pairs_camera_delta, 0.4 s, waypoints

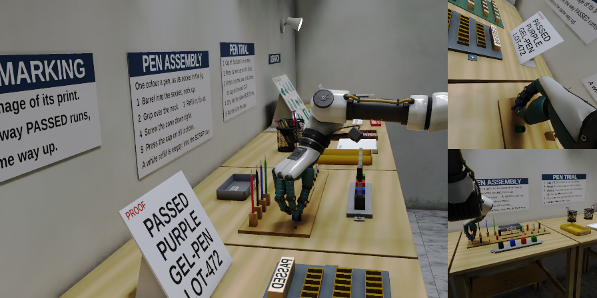R 157 133 1027, 0 98 17, -84 10 -54, 5, tips 14 36 124, 24 54 126, 7 56 125, -10 40 61, -21 40 55. Base. Camera 394, -5 -98 -20

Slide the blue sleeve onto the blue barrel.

position x=+0 y=-5 z=-1 rotation rx=+0.0 ry=+0.0 rz=-0.1 grip=-5 thumb thumb_x=+1 thumb_y=+8 thumb_z=-3 index index_x=-2 index_y=-5 index_z=-2 middle middle_x=+0 middle_y=-3 middle_z=-1 ring ring_x=+0 ring_y=+1 ring_z=-3 little little_x=+0 little_y=+0 little_z=-2 | base forward=+0 left=+0 turn_left=+0.0
